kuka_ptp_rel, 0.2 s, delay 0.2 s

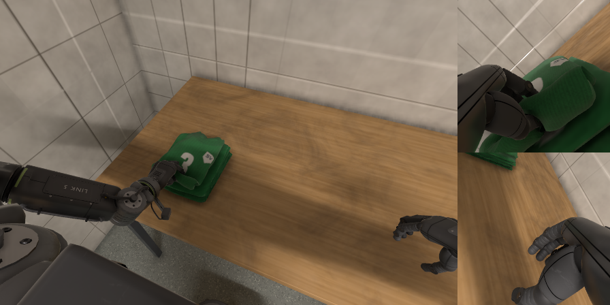R joints 69 91 -81 141 74 -46 12, 364 -243 1001, 0 0 -100, 75 66 0, 44, tips 12 11 104, 18 68 105, 3 68 105, -11 68 102, -23 70 92. L joints 50 80 -107 124 -43 -55 122, 418 316 864, 50 0 -87, -87 0 -50, 0, tips 9 -38 102, 24 -45 105, 3 -50 106, -11 -44 103, -23 -44 92. Torso joints 765. Base. Head 22 50. Camera 124 29 1431, 59 24 -77, 37 -93 0

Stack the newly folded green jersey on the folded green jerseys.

R: GRIP(44.7)
L: PTP_REL {A1 -0.56, A2 0.73, A3 -0.30, A4 1.12, A5 -0.22, A6 -0.50, A7 -0.59}
